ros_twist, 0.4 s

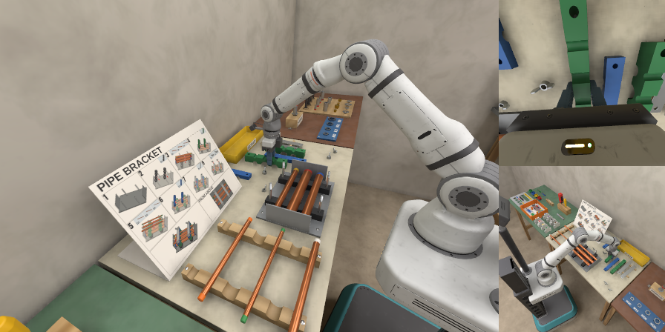R 680 -57 23, 0 0 -100, 28 -96 0, 30. Base. Camera 185 661 558, 55 -63 -54, -77 -64 -4

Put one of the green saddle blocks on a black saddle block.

twist: {linear: {x: -0.001, y: 0.001, z: 0.041}, angular: {x: 0.00, y: 0.00, z: 0.00}}
gripper: {position: 0.000}
cmd_vel: {linear: {x: 0.000, y: 0.000}, angular: {z: 0.000}}
